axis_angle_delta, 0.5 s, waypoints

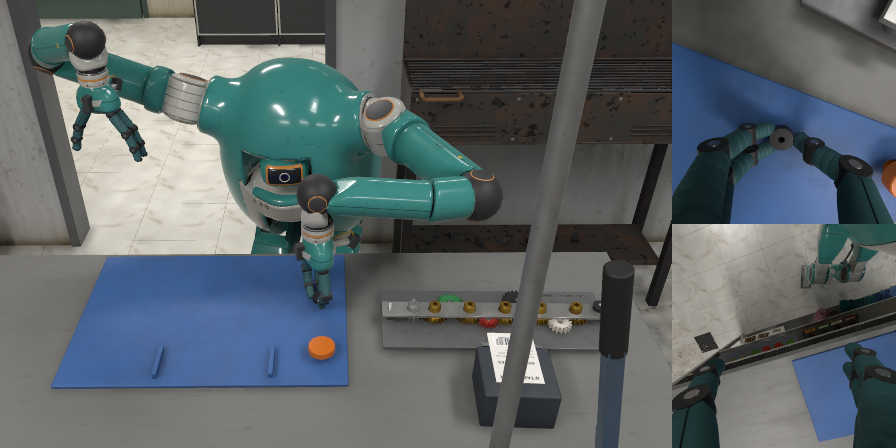R 301 -319 211, 0 0 -100, 0 100 0, 126, tips 0 -75 146, 12 74 147, -12 74 147. L 442 180 24, 0 0 -100, 84 54 0, 17, tips 0 17 145, 12 -18 146, -12 -16 146. Base. Camera 1439 471 902, -80 -21 -56, -25 97 0

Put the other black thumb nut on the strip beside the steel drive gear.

right index: 0.0 0.0 0.0; middle: 0.0 0.0 0.0
left position: 0.8 3.5 6.1; rotation: 0.00 0.00 1.00 16.0; gripper: 0.3; thumb: 0.0 -0.5 -0.1; index: 0.0 0.5 -0.1; middle: 0.0 0.3 -0.1
base: 0.0 0.0 0.0
